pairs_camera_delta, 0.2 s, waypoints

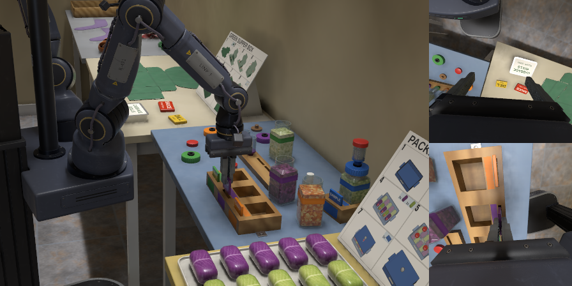R 33 92 1486, -3 92 39, -96 8 -28, 5. L -286 -322 1924, -4 92 39, -51 -35 79, 110. Base. Camera 742, 3 -92 -39

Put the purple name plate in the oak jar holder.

R: position x=+0 y=+4 z=+2 rotation rx=+0.0 ry=+0.4 rz=+0.3 grip=-5 | L: position x=+0 y=+0 z=+0
